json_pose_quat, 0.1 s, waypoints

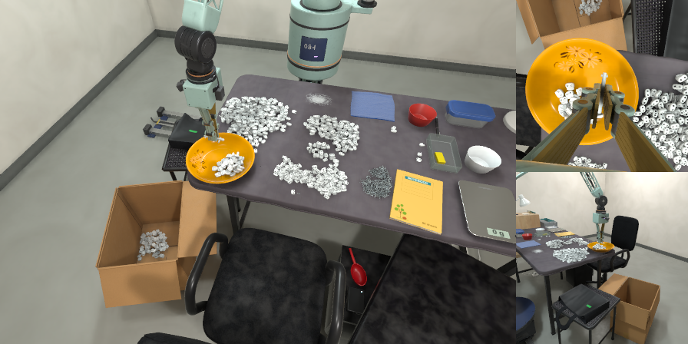R 820 -269 839, 0 0 -100, -100 -1 0, 6. Base. Camera 1520 100 1561, -61 -18 -77, -26 97 -2
{"arm": {"position": [0.820, -0.269, 0.839], "rotation": [0.001, 0.710, -0.705, -0.001], "gripper": 0.006}, "base": [0.000, 0.000, 0.000]}

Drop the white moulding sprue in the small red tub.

{"arm": {"position": [0.819, -0.267, 0.839], "rotation": [0.000, 0.713, -0.701, 0.001], "gripper": 0.000}}
